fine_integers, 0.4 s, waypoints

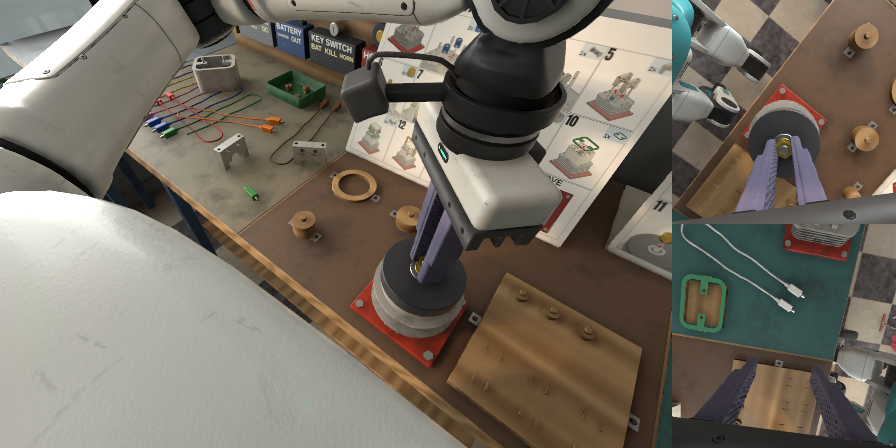R 363 -220 992, 0 0 -100, -100 1 0, 70. L 337 80 964, 0 0 -100, 71 71 0, 18. Base. Camera 130 47 1254, 50 39 -77, 61 -79 0
36339,-21969,99223,22136,-22270,-26,6972,33709,7964,96435,-11975,-29021,-1,1809,0,0,0

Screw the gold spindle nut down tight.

36325,-21941,99192,22131,-22257,-22,6972,33844,7953,96435,-16659,-26691,37,3109,-1,1,3
